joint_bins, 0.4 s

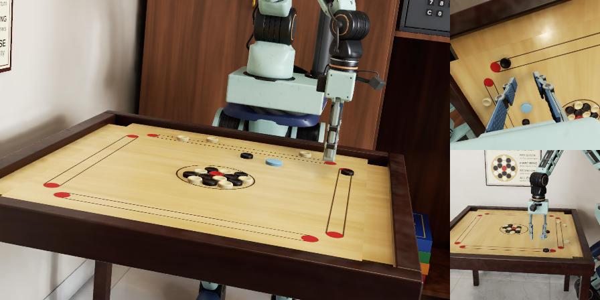R joints 2 36 38 111 -32 45 -35, 432 216 64, 0 -1 -100, 100 0 0, 46. Torso joints 204. Base. Camera 1981 273 428, -95 -18 -25, -22 97 11

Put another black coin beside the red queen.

108 125 127 141 126 117 153 84 128 128 128 128
